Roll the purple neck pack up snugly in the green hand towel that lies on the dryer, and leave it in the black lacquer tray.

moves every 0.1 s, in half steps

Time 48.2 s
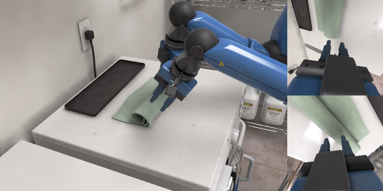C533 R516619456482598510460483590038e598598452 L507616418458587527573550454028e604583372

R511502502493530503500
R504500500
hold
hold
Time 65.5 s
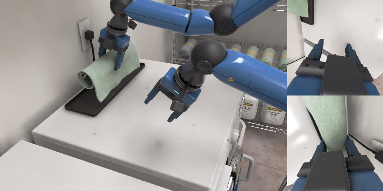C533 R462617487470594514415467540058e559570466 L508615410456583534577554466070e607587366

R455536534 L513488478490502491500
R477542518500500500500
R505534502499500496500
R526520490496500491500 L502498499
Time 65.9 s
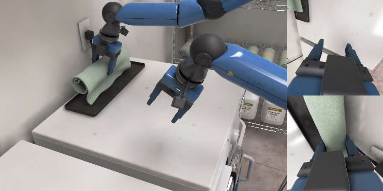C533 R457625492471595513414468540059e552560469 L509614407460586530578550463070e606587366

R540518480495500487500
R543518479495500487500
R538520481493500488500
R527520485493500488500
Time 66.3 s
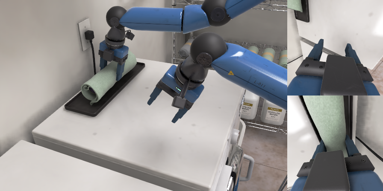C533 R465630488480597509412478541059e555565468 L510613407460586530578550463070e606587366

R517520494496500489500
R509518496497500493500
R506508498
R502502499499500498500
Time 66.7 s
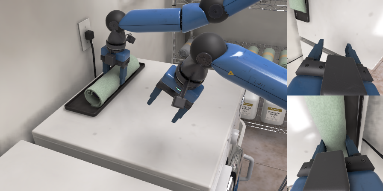C533 R467634487485599507410484541059e554563468 L510613407460586530578550463070e606587366

hold
hold
hold
R502498499500500500509
R502500499
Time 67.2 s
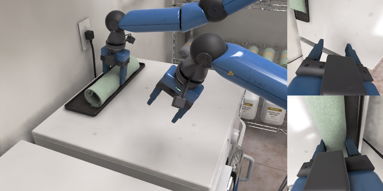C533 R467634487486599506410485541059e553562468 L510613407460586530578550463070e606587366

R500504500500500500520
hold
hold
hold
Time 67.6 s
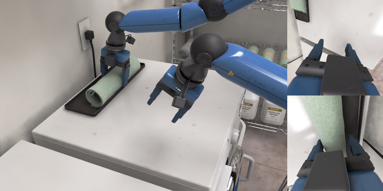C533 R467634487486599506410485541079e553561468 L510613407460586530578550463070e606587366

R502496499
R506476498
R509454496
R517440494
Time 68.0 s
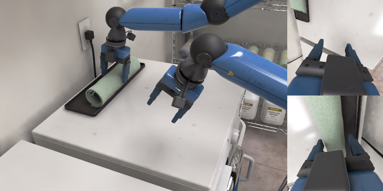C533 R468629487486599506410484541079e555565468 L510613407460586530578550463070e606587366

R525432488
R533432485
R538434481
R545442478
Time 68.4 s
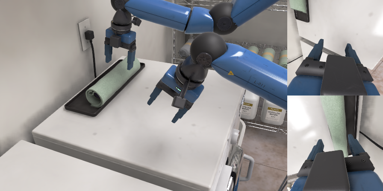C533 R475614484485599507410484541079e561572466 L510613407460586530578550463070e606587366

R551450476
R551460476
R543472479
R525486488
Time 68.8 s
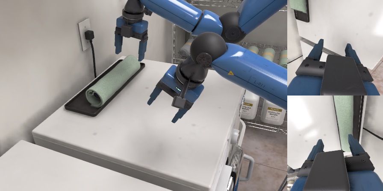C533 R485605479485599507410484541079e567579463 L510613407460586530578550463070e606587366

hold
hold
hold
hold
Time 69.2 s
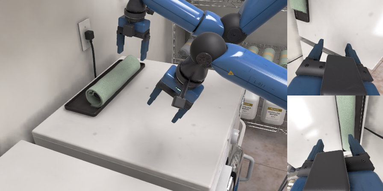C533 R486605478486599506410485541079e567579463 L510613407460586530578550463070e606587366

hold
hold
hold
hold
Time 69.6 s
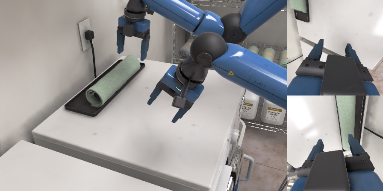C533 R486605478486599506410485541079e567579463 L510613407459586530578550463070e606587366

hold
hold
hold
hold
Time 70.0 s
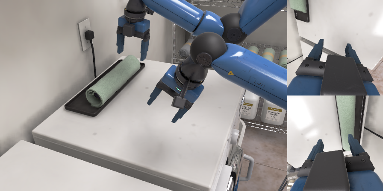C533 R486605478486599506410485541079e567579463 L510613407460586530578550463070e606587366

hold
hold
hold
hold
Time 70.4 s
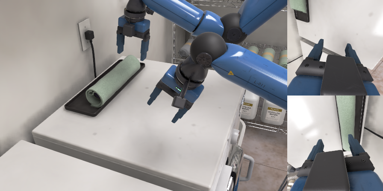C533 R486605478486599506410485541079e567579463 L510613407460586530578550463070e606587366

done
